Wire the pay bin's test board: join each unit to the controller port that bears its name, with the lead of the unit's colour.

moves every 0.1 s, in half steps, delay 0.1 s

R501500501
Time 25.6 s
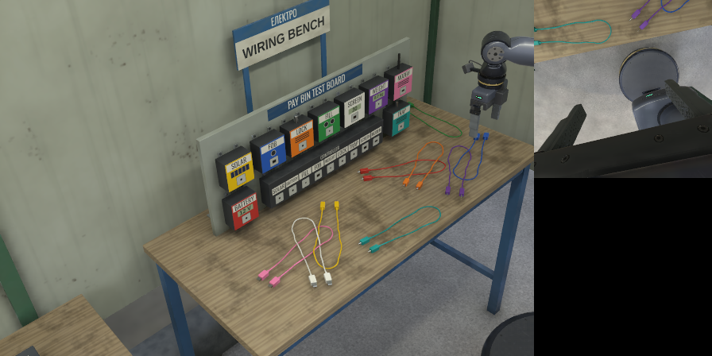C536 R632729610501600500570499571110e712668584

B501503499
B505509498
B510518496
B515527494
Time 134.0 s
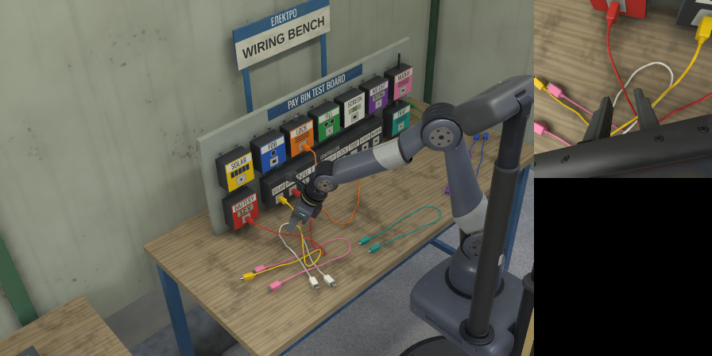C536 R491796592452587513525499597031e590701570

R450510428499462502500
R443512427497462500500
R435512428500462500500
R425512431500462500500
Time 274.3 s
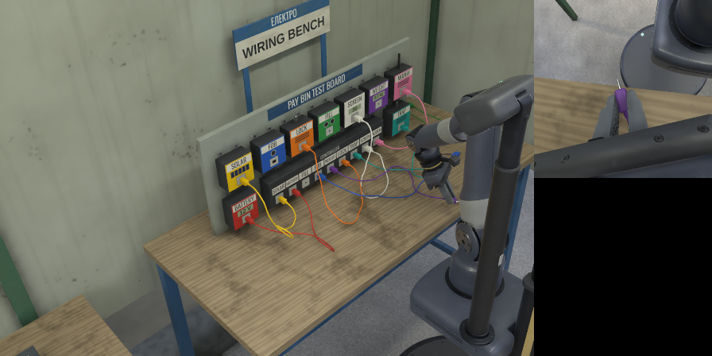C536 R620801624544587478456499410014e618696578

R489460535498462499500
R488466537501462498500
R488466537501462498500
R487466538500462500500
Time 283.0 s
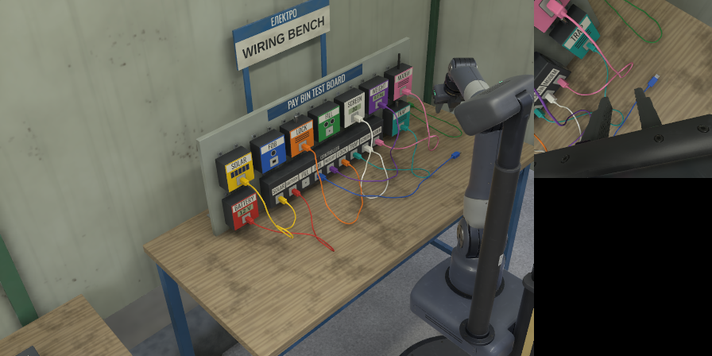C536 R627759686498586550600500503034e624695573

R549540491498538499500
R542544496500538500500
R537550499500540500500
R529554503500540500500
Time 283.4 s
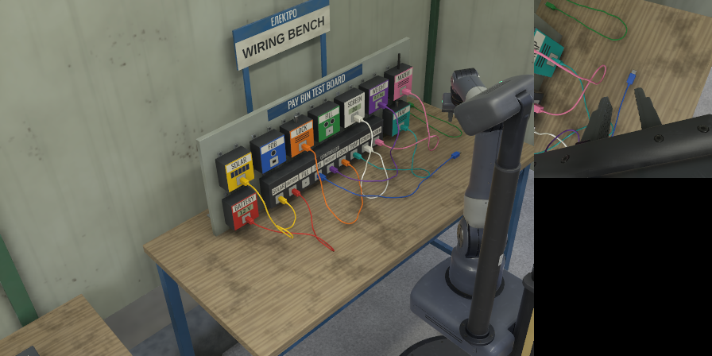C536 R638770684515587548596500470034e625695575

R522560508500538500500
R518564512500538500500
R511568515500538500500
R505574519500538500500
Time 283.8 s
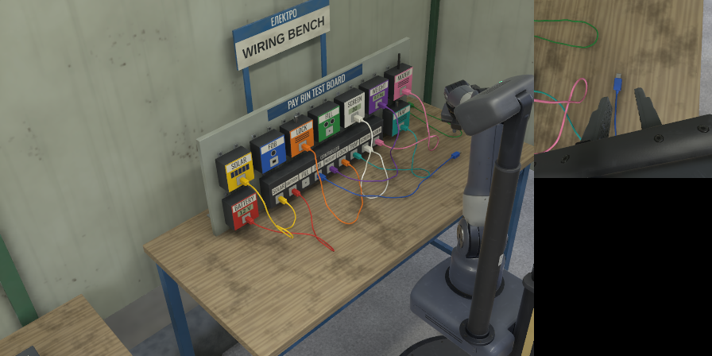C536 R642782686527587542585500447034e624696582

R499578523500538500500
R494574523500536500500
R492558519500528500500
R494538513500518500500
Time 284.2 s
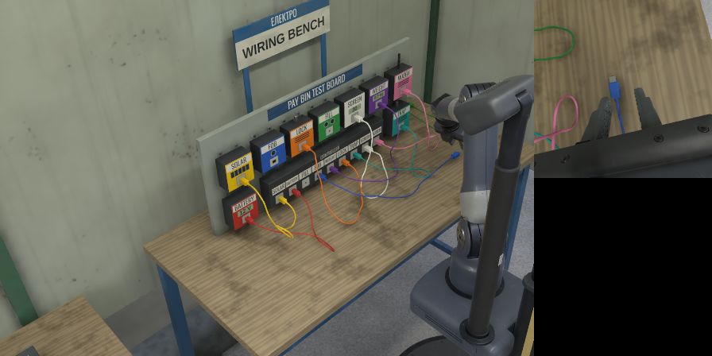C536 R641800691538587532566499425034e622703601

R498516506
R499504502502502501500
hold
hold
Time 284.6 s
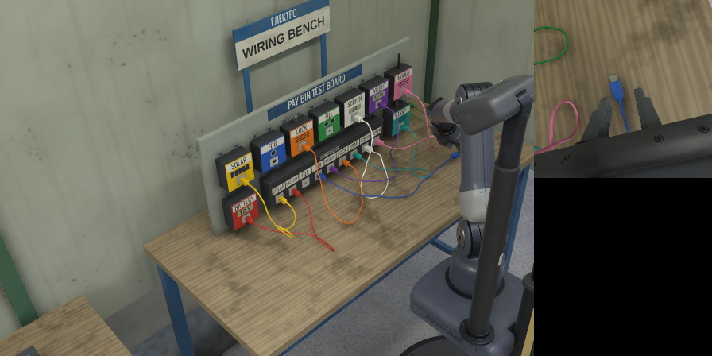C536 R640802692539587531563500423034e622704604

R505508509
R509520520500498500500
R509536520
R507544514500498500500
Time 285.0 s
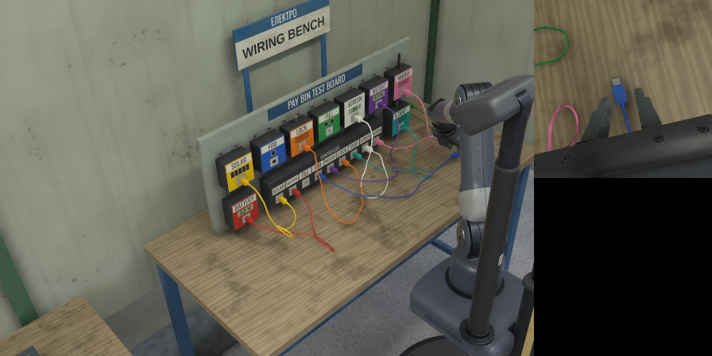C536 R642805695538587531564500423034e622705606

R503538505
R500526500
R498512499
hold
